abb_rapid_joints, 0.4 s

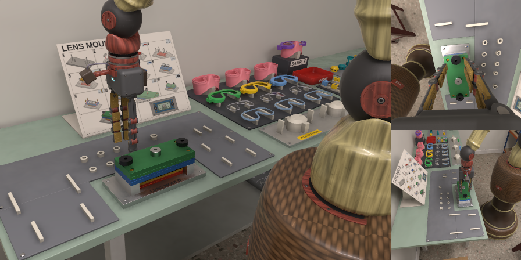R joints 7 9 36 99 0 36 117, 532 -61 146, 0 0 -100, 83 -57 0, 46. Torso joints 239. Base. Camera 108 604 573, 32 -83 -46, -93 -38 4
MoveAbsJ [7.0,8.7,36.2,98.8,0.0,35.8,117.3], vmax, fine, tool0;
g_MoveTo 45.9;
Set_torso [238.7];
Set_base [0.0,0.0,0.0];

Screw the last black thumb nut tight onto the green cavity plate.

MoveAbsJ [9.3,4.4,33.4,100.3,0.0,41.8,115.1], vmax, fine, tool0;
Set_base [0.1,0.0,0.0];
